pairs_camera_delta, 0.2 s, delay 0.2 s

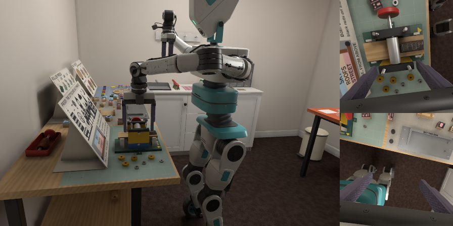R -20 -307 1366, -5 95 31, -29 -31 91, 128. L -137 68 996, -5 95 31, 97 -2 23, 106. Base. Camera 1327, 5 -95 -31

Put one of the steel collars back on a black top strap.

R: position x=+0 y=+0 z=+0 | L: position x=+1 y=-14 z=-4 rotation rx=+0.0 ry=+0.0 rz=+0.1 | base forward=+0 left=+0 turn_left=+0.0
